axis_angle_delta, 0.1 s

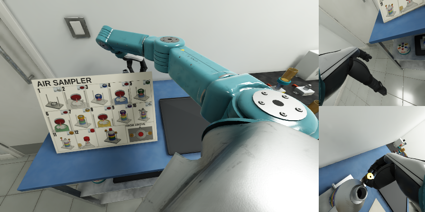R 575 -467 1000, 0 -1 -100, -45 -89 1, 21, tips 15 28 124, 21 64 125, 4 65 126. L 364 196 892, -6 0 -100, -100 0 6, 96, tips 15 12 123, 21 -106 124, 4 -106 125. Base. Head -53 46. Camera 118 -64 1361, 42 -55 -72, -80 -61 0

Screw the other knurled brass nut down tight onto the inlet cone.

right position: -0.1 0.1 0.0; rotation: 0.02 0.01 1.00 20.0; gripper: 2.5; thumb: 0.0 -0.1 0.0; index: 0.0 0.2 0.0; middle: 0.0 0.2 0.0
left position: 0.0 0.0 0.0
base: 0.0 0.0 0.0
